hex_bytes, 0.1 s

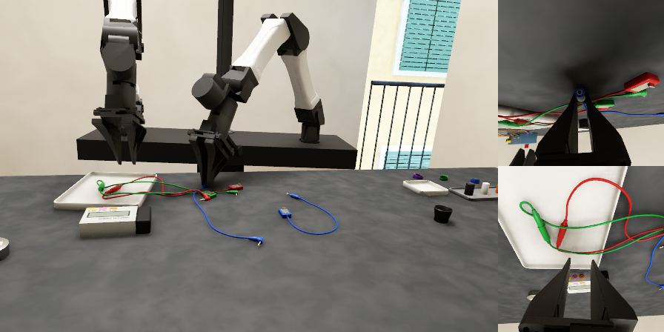R -247 211 740, 6 93 -37, 100 -6 1, 27. L -84 275 806, -25 78 -57, 92 1 -39, 11. Camera 1109, 1 28 96, 100 -5 0

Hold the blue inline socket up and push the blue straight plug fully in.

800800800800800800A59800800800800800800AB5
